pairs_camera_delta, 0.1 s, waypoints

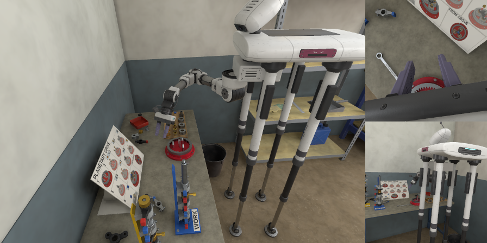R -123 75 1084, -25 97 6, -86 -25 44, 43. Base. Camera 845, -3 -84 -54

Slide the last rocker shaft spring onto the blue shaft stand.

position x=-38 y=-21 z=+96 rotation rx=+0.3 ry=+4.3 rz=+2.6 | base forward=+0 left=+0 turn_left=+0.0
